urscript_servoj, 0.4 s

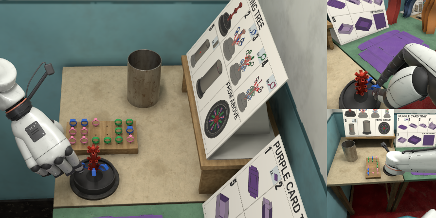R joints -12 -7 137 -75 66 132, 503 -83 97, 41 -7 -91, -8 -100 4, 0, tips 22 53 176, 23 79 178, 10 64 89, -15 61 80, -31 59 72. Torso joints 455. Base. Camera 134 -906 1157, 44 57 -69, 83 -56 6
servoj([-0.2042, -0.1307, 2.3895, -1.3093, 1.1455, 2.3104])
rq_move(255)
set_thumb([0.022, 0.053, 0.176])
set_index([0.023, 0.079, 0.178])
set_middle([0.010, 0.064, 0.089])
set_ring([-0.015, 0.061, 0.080])
set_little([-0.031, 0.059, 0.072])
set_torso([0.455])
set_base([0.000, 0.000, 0.0000])

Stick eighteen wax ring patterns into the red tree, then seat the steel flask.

servoj([-0.2070, -0.1135, 2.3847, -1.3137, 1.1392, 2.3270])
set_thumb([0.023, 0.061, 0.174])
set_index([0.024, 0.070, 0.175])
set_ring([-0.015, 0.061, 0.079])
